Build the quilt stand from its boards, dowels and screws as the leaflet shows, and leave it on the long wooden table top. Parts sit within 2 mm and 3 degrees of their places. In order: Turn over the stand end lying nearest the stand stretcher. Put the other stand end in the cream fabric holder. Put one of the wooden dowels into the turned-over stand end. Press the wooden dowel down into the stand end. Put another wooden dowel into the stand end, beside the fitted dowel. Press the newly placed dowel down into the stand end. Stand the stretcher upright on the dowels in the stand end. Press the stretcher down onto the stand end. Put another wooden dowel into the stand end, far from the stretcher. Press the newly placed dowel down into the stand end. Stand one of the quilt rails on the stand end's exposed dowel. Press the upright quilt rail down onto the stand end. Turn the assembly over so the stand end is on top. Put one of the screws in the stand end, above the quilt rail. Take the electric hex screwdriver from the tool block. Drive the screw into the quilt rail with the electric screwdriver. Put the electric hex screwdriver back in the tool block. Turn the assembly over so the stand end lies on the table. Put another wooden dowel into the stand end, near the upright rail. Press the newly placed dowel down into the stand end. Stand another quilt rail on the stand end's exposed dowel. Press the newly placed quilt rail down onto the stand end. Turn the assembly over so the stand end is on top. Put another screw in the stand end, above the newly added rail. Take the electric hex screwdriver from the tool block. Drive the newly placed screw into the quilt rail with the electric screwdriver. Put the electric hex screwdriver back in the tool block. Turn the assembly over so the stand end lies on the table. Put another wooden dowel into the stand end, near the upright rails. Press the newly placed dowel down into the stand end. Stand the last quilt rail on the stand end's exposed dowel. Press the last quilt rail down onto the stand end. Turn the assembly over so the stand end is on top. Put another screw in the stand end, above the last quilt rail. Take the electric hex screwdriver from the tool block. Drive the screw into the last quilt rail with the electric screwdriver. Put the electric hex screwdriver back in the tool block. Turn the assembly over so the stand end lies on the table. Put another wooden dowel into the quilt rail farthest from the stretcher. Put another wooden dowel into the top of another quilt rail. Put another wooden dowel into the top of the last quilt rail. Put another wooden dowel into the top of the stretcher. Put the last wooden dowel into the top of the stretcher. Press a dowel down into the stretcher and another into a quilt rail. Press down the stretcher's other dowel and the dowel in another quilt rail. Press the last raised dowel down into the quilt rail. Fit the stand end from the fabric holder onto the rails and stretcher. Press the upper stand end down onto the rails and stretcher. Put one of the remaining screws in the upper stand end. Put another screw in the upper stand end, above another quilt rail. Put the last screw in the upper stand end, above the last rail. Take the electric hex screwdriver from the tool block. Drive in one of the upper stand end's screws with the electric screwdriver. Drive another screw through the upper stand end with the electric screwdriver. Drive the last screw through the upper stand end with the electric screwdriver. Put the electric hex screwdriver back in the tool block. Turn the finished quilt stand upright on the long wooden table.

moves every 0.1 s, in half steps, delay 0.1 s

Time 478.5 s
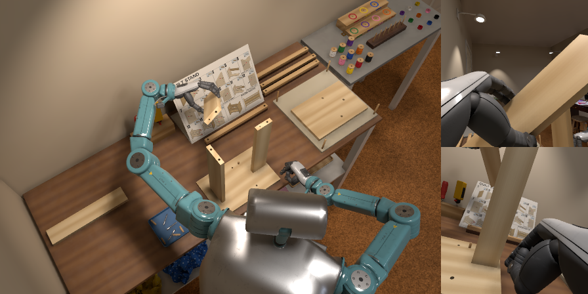C559 R561867439445579527479455587000t521544581i517548624m506544574e648811368 L493802475575549456434552446064t516492625i521413625m504413625e435809417

L557570471446518503500e529560509
L555570469445516505500e530562507
L551568468445514505500e528562500
L545568466445514505500e528560496
